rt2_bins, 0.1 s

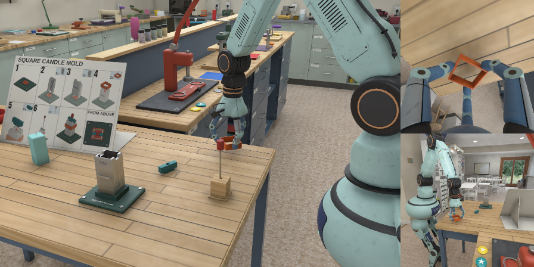R 377 -211 41, 0 0 -100, 64 -77 0, 57, tips 0 -35 146, 33 19 146, -31 18 146. Base. Camera 75 789 507, 35 -85 -39, -93 -38 0

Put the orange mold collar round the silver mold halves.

0 134 139 132 128 128 135 179 128 128 128 128 128 128 128 128 128 128 128 128
